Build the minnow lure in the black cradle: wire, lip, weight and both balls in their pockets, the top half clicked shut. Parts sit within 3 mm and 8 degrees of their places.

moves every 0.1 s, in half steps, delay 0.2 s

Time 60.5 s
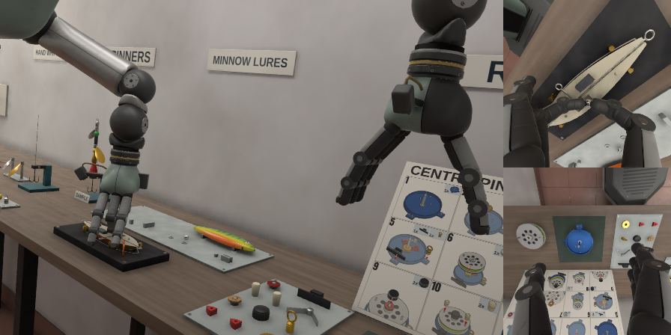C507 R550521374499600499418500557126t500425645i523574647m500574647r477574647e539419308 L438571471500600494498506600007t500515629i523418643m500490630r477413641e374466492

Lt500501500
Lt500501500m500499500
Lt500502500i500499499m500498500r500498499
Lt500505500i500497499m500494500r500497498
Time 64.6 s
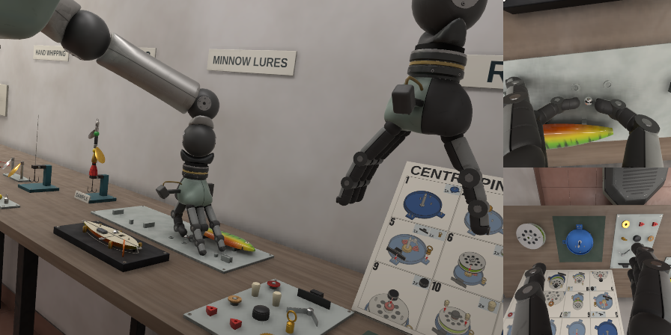C507 R550521374499600499418500557126t500425645i523574647m500574647r477574647e539419308 L473577493500600500434500575020t500520629i523404635m500482631r477397629e408472478

Li500495496
Lt500498500i500494495m500502500
Lt500495500i500496496m500505500
L496500500m500505500
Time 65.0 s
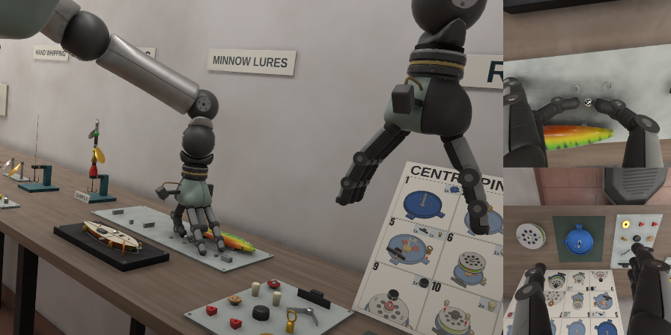C507 R550521374499600499418500557126t500425645i523574647m500574647r477574647e539419308 L473577493501600500434500575020t500520629i523401633m500482631r477397629e408472478

L496500500t500496500m500505500
Lt500497500m500505500
Lt500497500m500505500
Lt500500499i500500501m500502499
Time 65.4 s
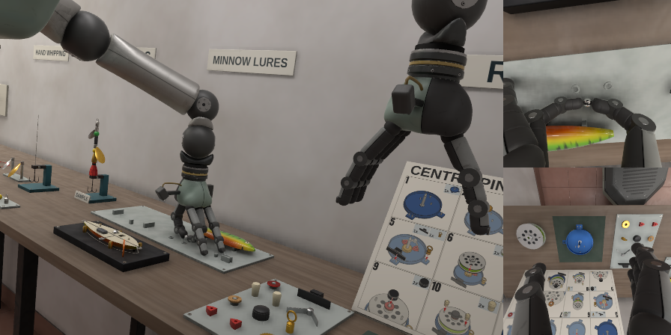C507 R550521374499600499418500557126t500425645i523574647m500574647r477574647e539419308 L473578493500600500434500575011t500515629i523398629m500487631r477397629e408472478

Lt500499498i500503503m500504497r500505504
Li500506505r500506505
L498492500t500497499i500506505m500505498r500506505
L496480500i500506505r500506505
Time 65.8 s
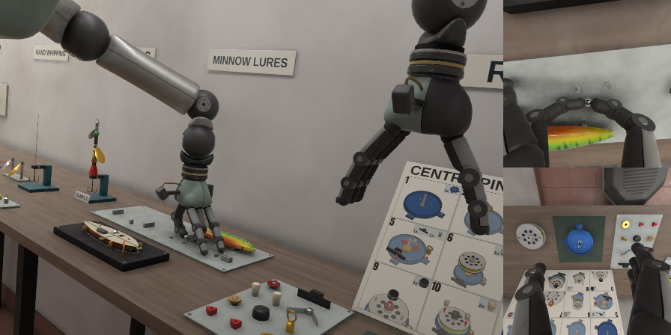C507 R550521374499600499418500557126t500425645i523574647m500574647r477574647e539419308 L473578493500600500434500575008t500515629i523398630m500489630r477398630e408472478

L493466495500504500500i500506505r500506505
L485454488500512498500t500496499i500507505r500507505e479472524
L466444476498524498500i500507505m500505498r500507504e460464536
L450442462496536500500r500506504
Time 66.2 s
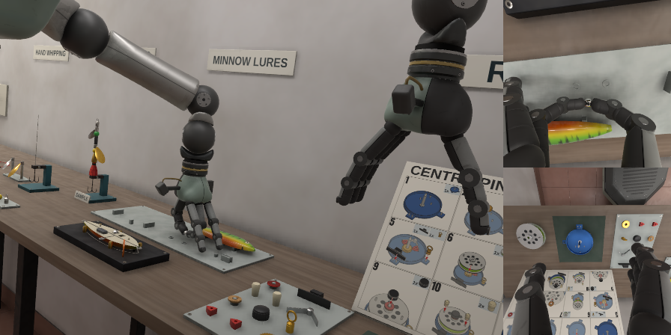C507 R550521374499600499418500557126t500425645i523574647m500574647r477574647e539419308 L473574492500600500435500576007t500515629i523405635m500490630r477405635e406470480

L435454450496550500500t500497498i500505503r500506503
L424468441496560500500i500503501r500506503
L419484436494562499500
L421494437494562501500i500503501
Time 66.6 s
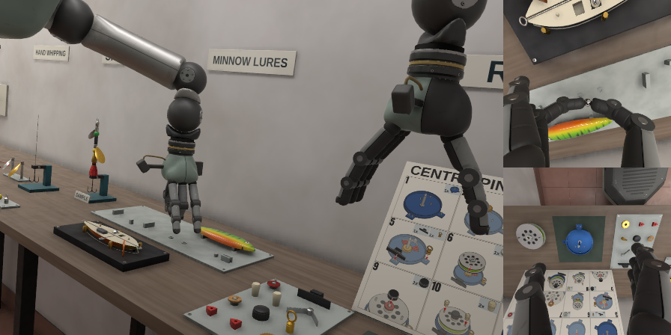C507 R550521374499600499418500557126t500425645i523574647m500574647r477574647e539419308 L463563485501600499458501591007t500514629i523412640m500489631r477413640e394463488

L434506446496554502500i500504502r500501501
L446516458496542502500
L465528474496526502500
L479536486498514500500e498510498
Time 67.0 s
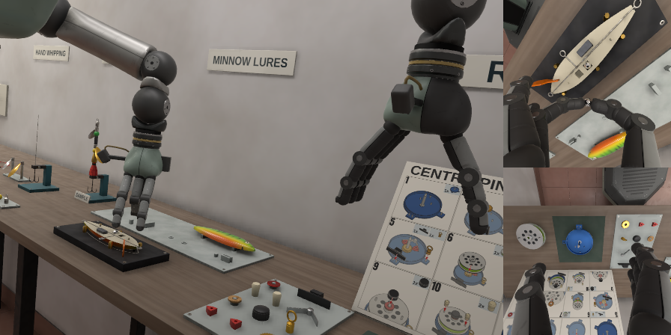C507 R550521374499600499418500557126t500425645i523574647m500574647r477574647e539419308 L447561472500600496502504600007t500514629i523416642m500489631r477417642e382462492

L491530493500506500500e504510496
L498518498
L498508500
hold
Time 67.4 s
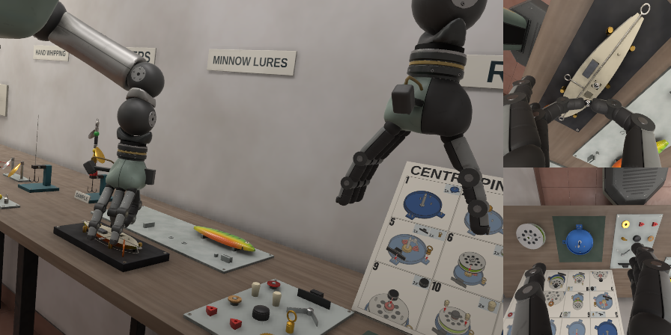C507 R550521374499600499418500557126t500425645i523574647m500574647r477574647e539419308 L442568468498600495516505599007t500514629i523418643m500489631r477417643e380464492

hold
hold
L500502498500500498500
L500506498
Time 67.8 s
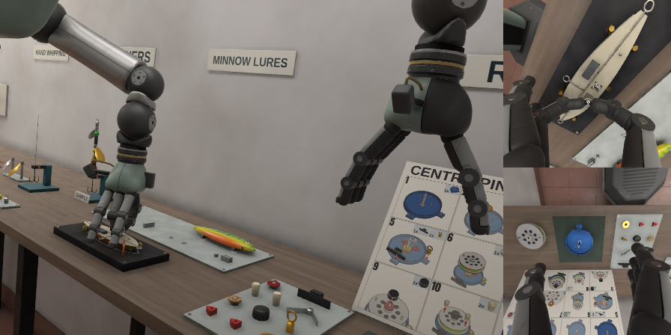C507 R550521374499600499418500557126t500425645i523574647m500574647r477574647e539419308 L442569468498600495515505599007t500514629i523418643m500489631r477417643e380465492

L498508500500500498500
L498510500
hold
hold
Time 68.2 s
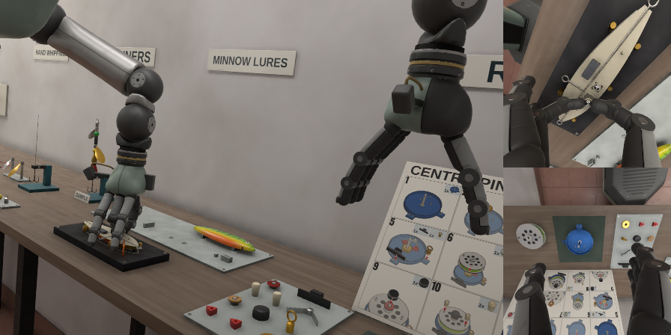C507 R550521374499600499418500557126t500425645i523574647m500574647r477574647e539419308 L442571468500600495516505599007t500514629i523418643m500489631r477417643e380466492

hold
Lt500499499m500503498
Lt500501500m500501500
Lm500499500
hold
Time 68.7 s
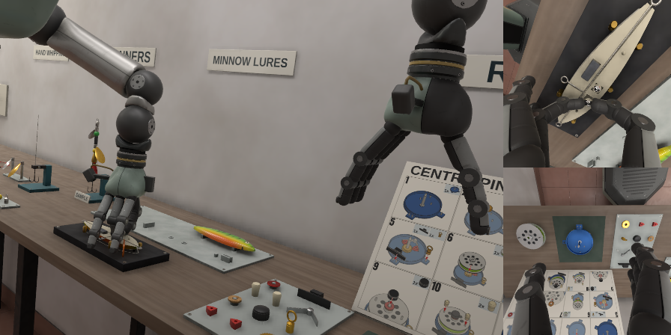C507 R550521374499600499418500557126t500425645i523574647m500574647r477574647e539419308 L442572468500600495516505599008t500515629i523418643m500489631r477418643e380466491

Lt500501500m500499500
Lm500499500
Lt500506500i500499499m500494500r500499499
Lt500505500i500490494m500494499r500490494
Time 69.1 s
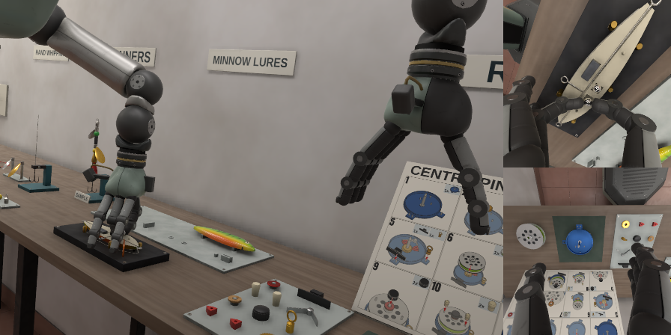C507 R550521374499600499418500557126t500425645i523574647m500574647r477574647e539419308 L442571468500600495516505599010t500516629i523418643m500488631r477418643e380466491

Lt500503500i500485491r500487492
Li500486491r500485490
Li500490493r500489492
Li500494495r500493494
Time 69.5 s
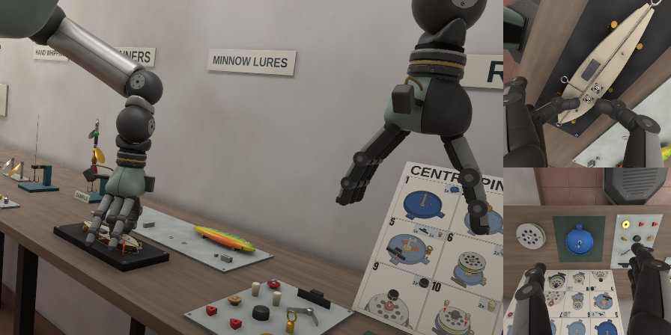C507 R550521374499600499418500557126t500425645i523574647m500574647r477574647e539419308 L442571468500600495516505599020t500520629i523406636m500482630r477407637e380466491

L498494500i500496497
L498482500r500498498
L498468500i500497497r500496496
L496456500r500496496
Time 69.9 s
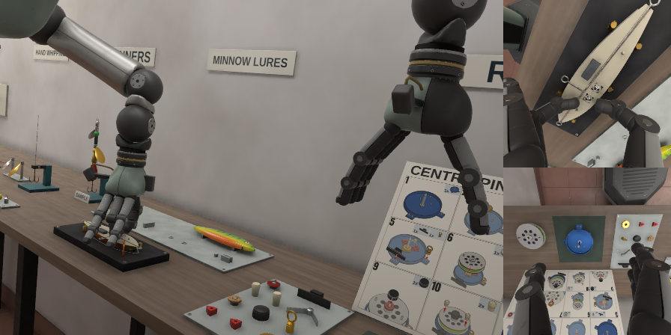C507 R550521374499600499418500557126t500425645i523574647m500574647r477574647e539419308 L442571468500600495516505599021t500520629i523400632m500482630r477401632e380466491

L496456498
L498466500i500497497r500496496
L498478500r500496496
L498490500
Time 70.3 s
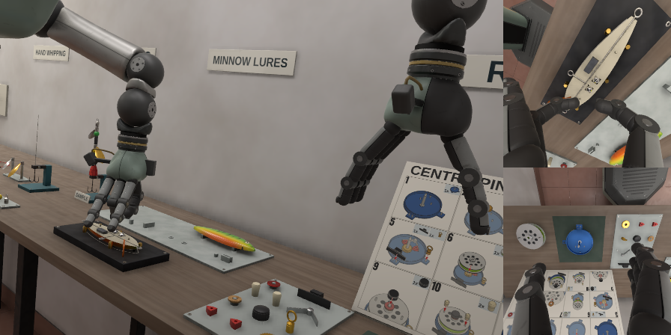C507 R550521374499600499418500557126t500425645i523574647m500574647r477574647e539419308 L442562468500600495516505599021t500520629i523400631m500482630r477401632e378462493

hold
hold
hold
Lt500502503m500498503r500496496
Lt500513512m500487512
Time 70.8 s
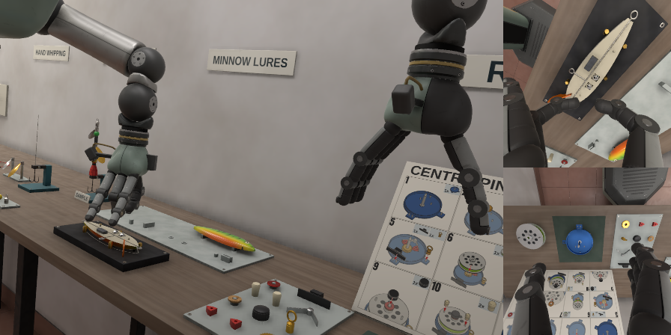C507 R550521374499600499418500557126t500425645i523574647m500574647r477574647e539419308 L442560468500600495516505599021t500520629i523400631m500482630r477401632e378460493

Lt500531517m500466517
Lt500544514m500458513r500498498
Lt500543505m500463504
Lt500528499m500475498
Lt500515497m500487498r500495495
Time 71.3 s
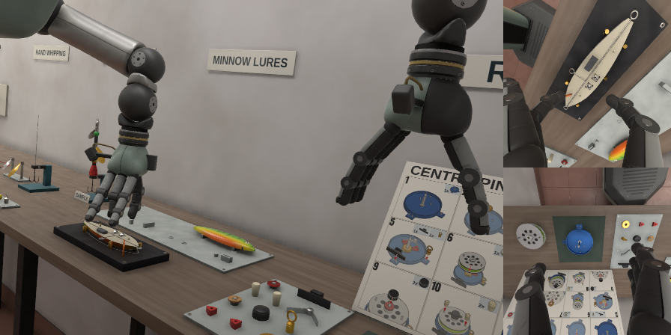C507 R550521374499600499418500557126t500425645i523574647m500574647r477574647e539419308 L442560468500600495516505599077t500546646i523400631m500451648r477402633e378460493

hold
hold
hold
L498488500t500497500i500497498m500504500
